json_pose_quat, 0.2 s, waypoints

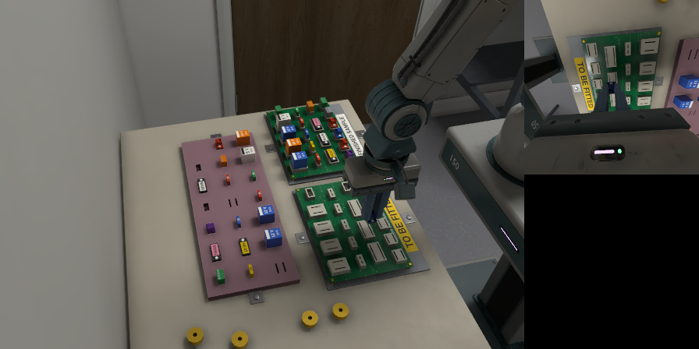R 400 49 59, 0 0 -100, 100 0 0, 11. Base. Camera 711 566 730, -15 -69 -71, -98 22 0
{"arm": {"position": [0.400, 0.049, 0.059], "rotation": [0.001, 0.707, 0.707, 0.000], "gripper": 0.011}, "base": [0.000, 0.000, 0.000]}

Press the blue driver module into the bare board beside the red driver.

{"arm": {"position": [0.372, 0.043, 0.059], "rotation": [0.000, 0.707, 0.707, -0.002], "gripper": 0.000}}
